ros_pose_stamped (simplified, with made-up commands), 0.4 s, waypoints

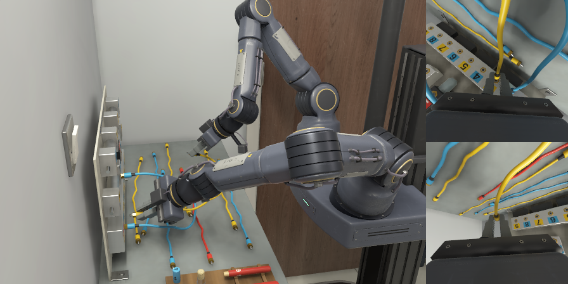R 465 -168 122, 59 -38 -71, 54 84 0, 11. L 636 84 81, 71 -39 -59, -2 82 -57, 11. Base. Camera 617 1055 727, -15 -89 -42, -99 17 0
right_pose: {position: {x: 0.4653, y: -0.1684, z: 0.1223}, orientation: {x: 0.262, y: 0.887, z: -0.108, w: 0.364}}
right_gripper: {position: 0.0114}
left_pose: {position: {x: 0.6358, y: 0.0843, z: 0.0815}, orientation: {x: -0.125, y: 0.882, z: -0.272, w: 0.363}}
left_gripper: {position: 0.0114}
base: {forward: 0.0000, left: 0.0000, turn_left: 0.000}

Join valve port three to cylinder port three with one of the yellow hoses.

right_pose: {position: {x: 0.4649, y: -0.1682, z: 0.1225}, orientation: {x: 0.262, y: 0.887, z: -0.108, w: 0.364}}
right_gripper: {position: 0.0005}
left_pose: {position: {x: 0.6581, y: 0.0872, z: 0.0825}, orientation: {x: -0.130, y: 0.880, z: -0.270, w: 0.368}}
left_gripper: {position: 0.0003}
base: {forward: 0.0001, left: 0.0000, turn_left: 0.000}
